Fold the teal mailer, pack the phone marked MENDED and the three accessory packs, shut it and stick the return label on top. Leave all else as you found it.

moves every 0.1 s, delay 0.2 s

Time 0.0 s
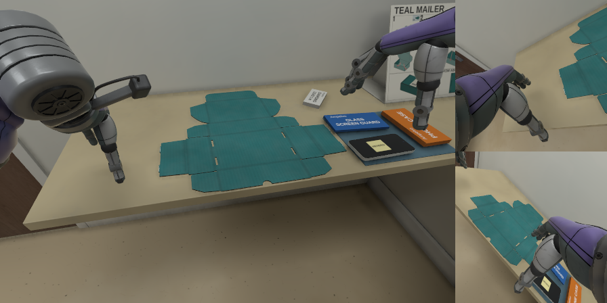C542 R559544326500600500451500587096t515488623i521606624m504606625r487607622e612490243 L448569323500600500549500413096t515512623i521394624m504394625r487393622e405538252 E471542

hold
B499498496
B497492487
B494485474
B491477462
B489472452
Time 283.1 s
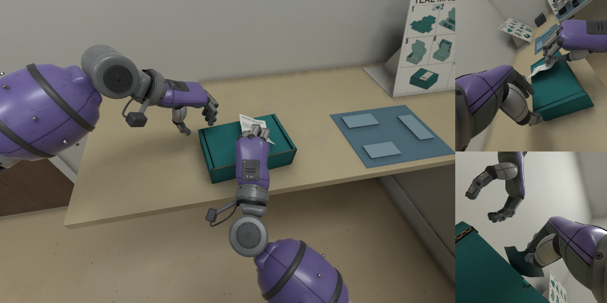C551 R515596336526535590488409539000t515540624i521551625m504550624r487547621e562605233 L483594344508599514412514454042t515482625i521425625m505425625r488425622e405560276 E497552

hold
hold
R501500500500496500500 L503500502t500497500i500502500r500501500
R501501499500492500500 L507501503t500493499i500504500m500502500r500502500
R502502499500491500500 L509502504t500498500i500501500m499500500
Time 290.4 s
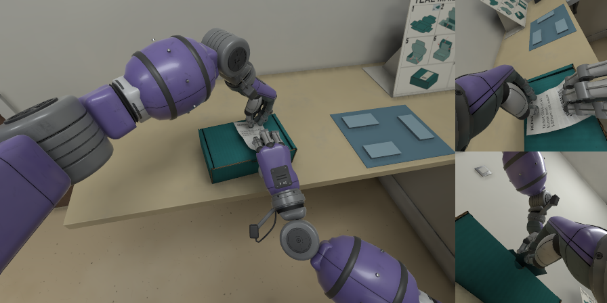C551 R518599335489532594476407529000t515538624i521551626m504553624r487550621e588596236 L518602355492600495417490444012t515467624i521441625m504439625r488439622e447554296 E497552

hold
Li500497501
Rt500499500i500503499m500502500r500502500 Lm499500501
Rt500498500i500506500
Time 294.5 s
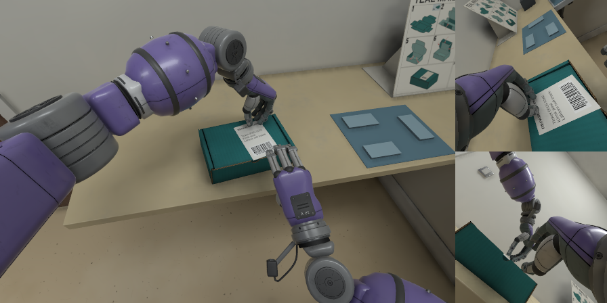C551 R525598318492539592475410536036t515521625i521573626m504572625r487572622e597590224 L517602356491599496411490456013t515467624i521439625m504439625r488439622e449553296 E497552

Rt535560461i505555474m500569479r496559485 Li501501500
Rt500561455i503534480m500552475r496556477
Rt488539470i501514488r497537478
Rt488517487i501506494m500509491 Lm500501500
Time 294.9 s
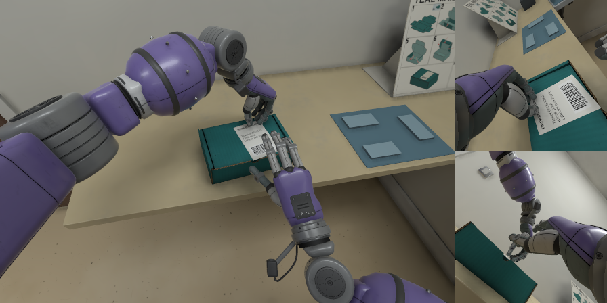C551 R525598318492539592475410536046t569565604i525625613m504627622r485607621e597590224 L517602356491599496411490456013t515467624i521439625m504439625r488439622e449553296 E497552

Rt492504500i501505494r500505495
R501501500499499499500t496501500 L499501499500500500500t500501500i499499500m499500500
R506502499493496498500e514487503 L495497496506500497500m500499500
R511504498487494497500e524477505 L491494491512501495500
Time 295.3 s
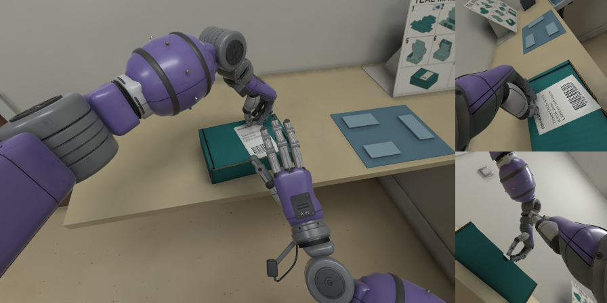C551 R525598318492539592475410536030t558603574i527642599m504653602r482644599e597590224 L517602356491599496411490456012t515467624i522440625m504440625r488439622e449553296 E497552

R513504498484492497500 L488494488510501495500i500499500m500499500
R513505498483491496500 L488500488504501498500
R513505498483491496500 L491507493
R513505498483492496500 L496511497
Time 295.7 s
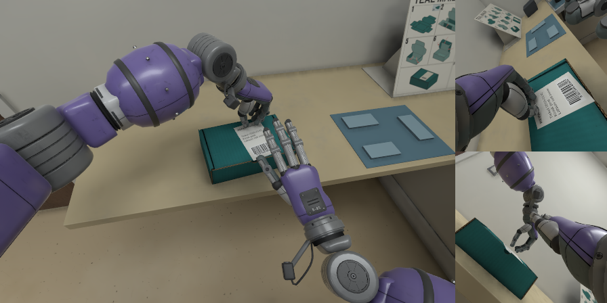C551 R529601318486555582467419548030t555604574i527644596m504653602r483645598e608579227 L514601353496600508410500456014t515468624i521439625m504439625r488439622e436557293 E497552

R513505498483492497500 L499508499
R513505498483492497500 L499504499
R513506499483491496500 L497498499
R512506499483492496500 L495492498e493493501
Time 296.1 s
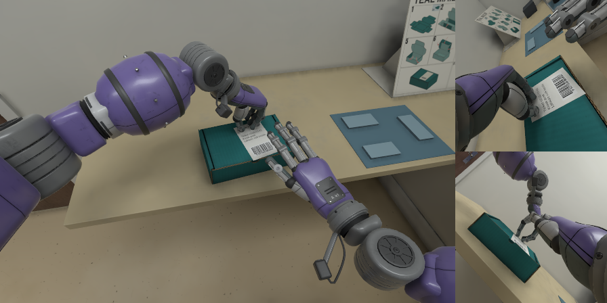C551 R533603316481571567458432560030t555604574i527644596m504653602r483645598e616568231 L512603352496600508410500456014t515468624i521439625m504439625r488439622e435558293 E497552

R512506500483492496500 L488491495
R511506501483492496500 L483495491
R509507507484492497500 L481500490
R504507513485493498500 L484502492
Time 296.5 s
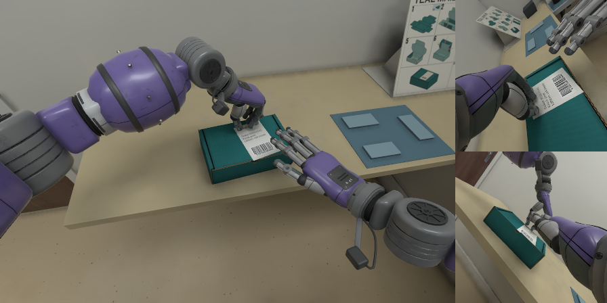C551 R539607315478588543445453569030t555604574i527644596m504653602r483645598e622550239 L509600350496600508410500456014t515468624i521438625m504439625r488439622e429557292 E497552

R496507522490496499500 L490507496
R487506531495498499500 L495511498
R481508536 L498510500
R480509538 L499505500
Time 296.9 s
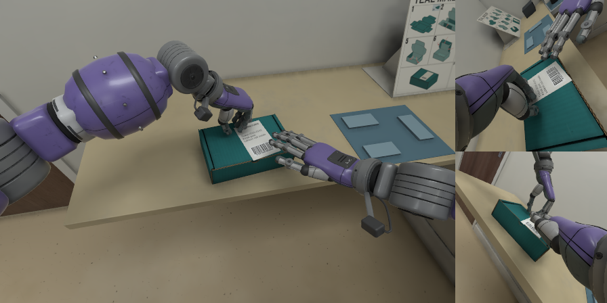C551 R540610319478594526439466571030t555604574i527644596m504653602r483645598e621548246 L503601347496600508410500456014t515468624i521438625m504439625r488439622e425558290 E497552

R484512531
R489513521
R494514511
R497514504
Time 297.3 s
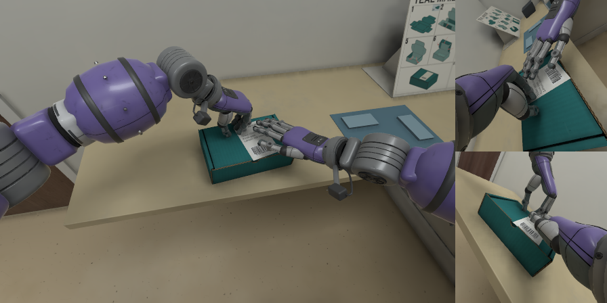C551 R533614334479595524438468571030t555604574i527644596m504653602r483645598e614556259 L503603347497600508410501456014t515468624i521439625m504439625r488439622e425559289 E497552

R500510500
Rm500499501 Li500499501
hold
Ri500499501m501499502
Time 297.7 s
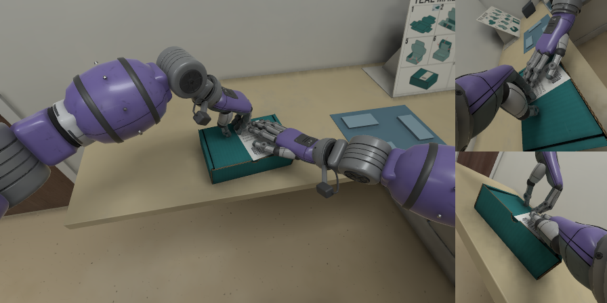C551 R531618336478594525438467571031t555604574i527644596m504654600r483645597e611560261 L503603347497600508410501456014t515468624i521439625m504439625r488439622e425559289 E497552

Rm501498503
R501502494r499499501
R503503487499502500500m500497504
R504504480499504500500i499499502
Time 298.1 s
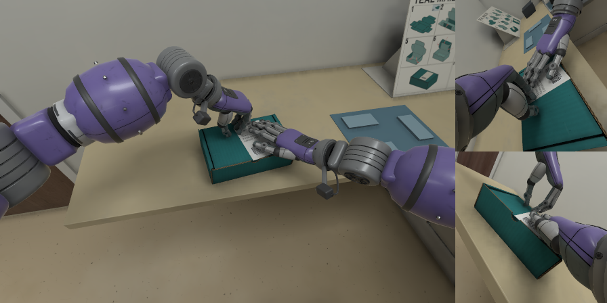C551 R531618336478594525438467571031t555604574i527644596m504655600r483646597e611560261 L503603347497600508410501456014t515468624i521439625m504439625r488439622e425559289 E497552

R504503476499506499500 Li501498500
R504503475499506499500m501496505r501498502
R504503475499507499500i500500501
R505503475499507499500i501500500e506500483 Li500498501
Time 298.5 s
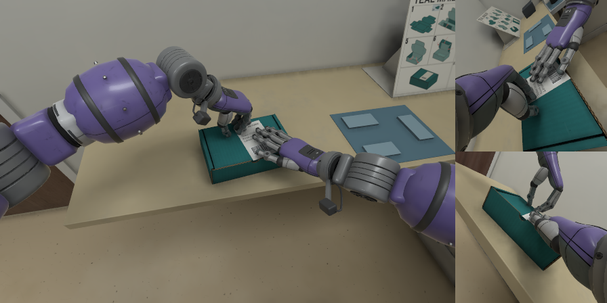C551 R532619328480594527443466575031t555604574i526644596m504655600r481646596e613562254 L503603348497600508410501456014t515468624i521439625m504439625r488439622e425559289 E497552

R505503475499507499500i501499501m501495505r501498502e507498483
R505503475498506499500e505499483
R504502476498506499500i500499501r501498502e504500483
R502496483i501500500m500496503r501498502e504496491
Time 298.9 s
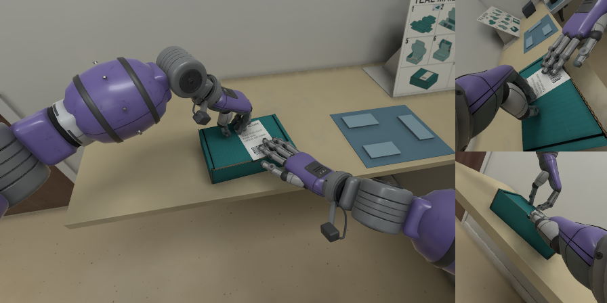C551 R534619319482594529450466580030t555604574i527643597m505654601r482645597e616563246 L503603348497600508410501456014t515468624i521439625m504439625r488439622e425559289 E497552

R500489493i501500499r501498502e504492500
R495487503499498500500m500497503r500501500
R490490511500497500500m500502499r499502498
R484495518500496500500i500503496m500503498
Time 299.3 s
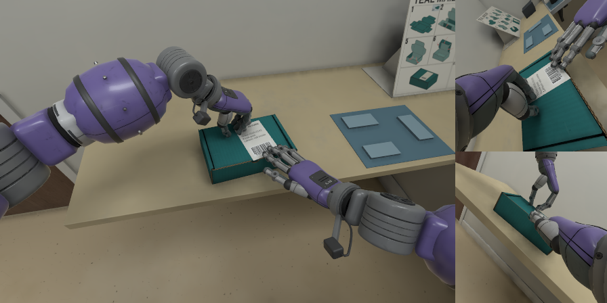C551 R534616314484594528453467582027t555604574i527641600m505650605r483643599e617561243 L503603348497600508410501456014t515468624i521439625m504439625r488439622e425559289 E497552

R480498523500495500500i500503496m500503497
R480502523500496500500
R485508518500497500500
R493511510
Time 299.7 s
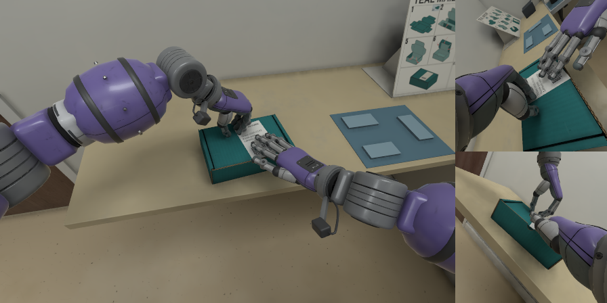C551 R527615322482594527448467579029t555604574i527641600m505653602r482645597e612566251 L503603347497600508410501456014t515468624i521439625m504439625r488439622e425559289 E497552

R498512503
R501510495500501500500
R503506489500503500500 Li500497501
R505504483499505500500r500500501
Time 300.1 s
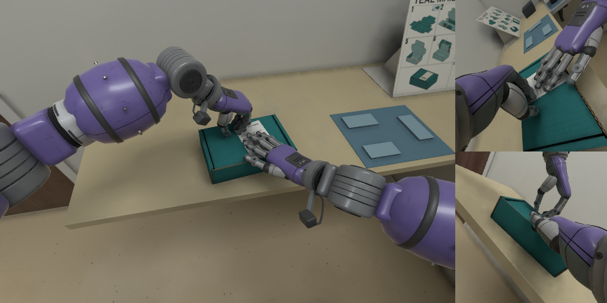C551 R525618324481594527447467578030t555604574i526642599m505654601r482645597e610569253 L503603348497600508410501456014t515468624i521439625m504439625r488439622e425559289 E497552

R506503479499506499500i500501498m500498502
R507503477499506499500r500499501
R506502478499505499500m499498503
R507495485i501501498
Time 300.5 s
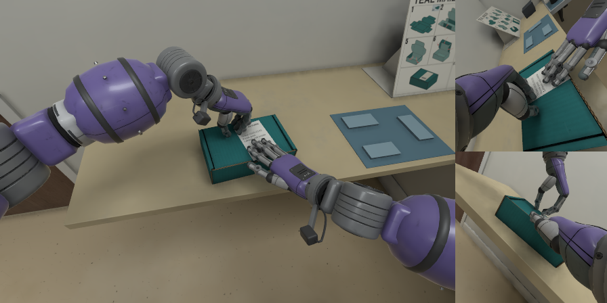C551 R527619316483594529453466582030t555604574i526643598m505654600r482645597e611571245 L503603347497600508410501456014t515468624i521439625m504439625r488439622e425559289 E497552

R508485493499499499500i501501497
R513478500499496499500i501500498
R520478503498494499500i500500499m501500499
R530480505498493499500
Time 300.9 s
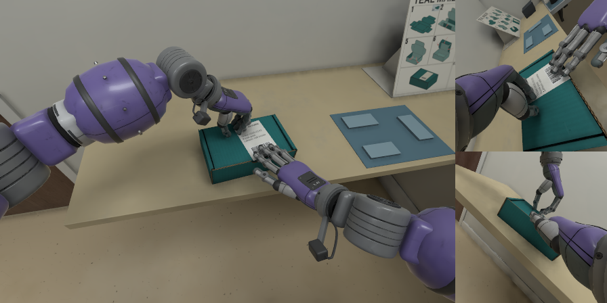C551 R530615312484594529453467582029t555604574i527642599m504653603r482644598e614568243 L503603347497600508410501456014t515468624i521439625m504439625r488439622e425559289 E497552

R537480506497492499500i500500499
R538482505497493499500i500501499m500501499
R533484505498494499500i500504495
R520490503499496499500
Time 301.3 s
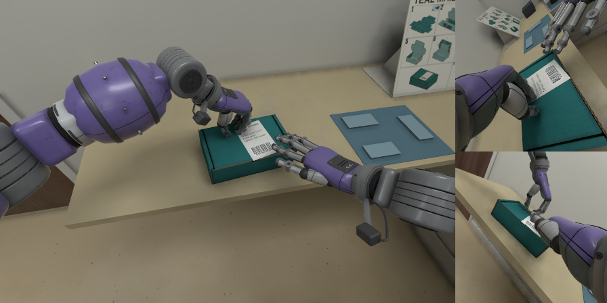C551 R544606314483596523444471577027t555604574i526639602m505653602r482644598e623544241 L503603347497600508410501456014t515468624i521439625m504439625r488439622e425559289 E497552

R508496502
hold
hold
R509494496498499499500 L499493500i501496501r500499500
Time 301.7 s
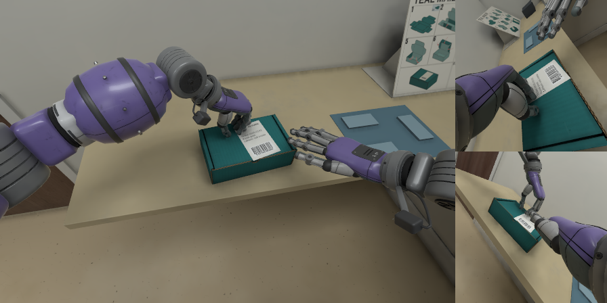C551 R550603315483596522441472575029t555604574i526641601m505654602r482644598e625538239 L503603347497600508410501456014t515468624i521439625m504439625r488439622e425559289 E497552

R518488491497497498500 L498482499500499501500t500503500i501493501m500497500r500497500
R523484488497496498500 L495477498501498500500i500496500
R523485488497496498500 L492483495500498499500i499500499r500497500
R522485488497497498500 L491489495500497499500t500504500i499500499m500497500r500496500
